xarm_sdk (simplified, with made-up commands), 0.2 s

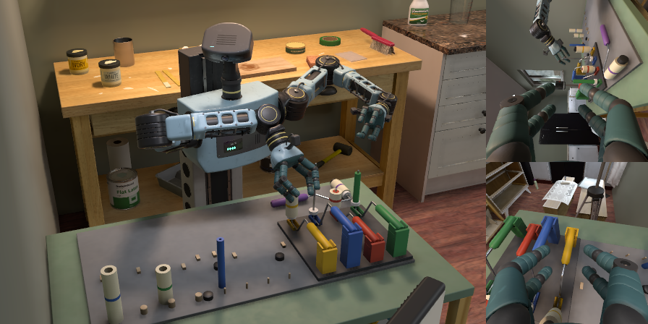R 574 -97 179, 77 -1 -63, -1 -100 0, 47, tips 18 -32 131, 19 32 131, -19 31 131, -19 -31 131. L 363 310 177, 49 -87 -1, -2 0 -100, 34, tips 18 26 131, 19 -25 130, -19 -25 131, -19 25 131. Base. Camera 1610 -910 950, -76 46 -46, 53 85 -1
right.set_servo_cartesian([573.5, -97.3, 179.1, 180.0, -50.8, -0.5])
right.set_gripper_position(359)
right.move_thumb(18.5, -31.8, 131.0)
right.move_index(18.6, 31.6, 131.0)
right.move_middle(-18.6, 31.4, 131.0)
right.move_ring(-18.6, -31.5, 131.3)
left.set_servo_cartesian([363.2, 309.8, 177.1, -90.5, -0.8, -150.4])
left.set_gripper_position(262)
left.move_thumb(18.4, 25.8, 130.6)
left.move_index(18.6, -24.9, 130.4)
left.move_middle(-18.6, -25.3, 130.7)
left.move_ring(-18.6, 25.4, 130.6)
base.move(0.0, 0.0, 0.0)

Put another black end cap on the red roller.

right.set_servo_cartesian([586.3, -143.6, 132.3, 179.4, -53.2, -1.4])
right.set_gripper_position(365)
right.move_thumb(18.5, -32.4, 131.0)
right.move_index(18.6, 32.6, 131.1)
right.move_middle(-18.6, 32.1, 131.1)
right.move_ring(-18.6, -31.8, 131.3)
left.set_servo_cartesian([363.3, 309.6, 177.0, -90.5, -0.8, -150.4])
left.set_gripper_position(268)
left.move_thumb(18.4, 25.9, 130.6)
left.move_index(18.6, -25.0, 130.4)
left.move_middle(-18.6, -25.4, 130.7)
left.move_ring(-18.6, 25.5, 130.5)
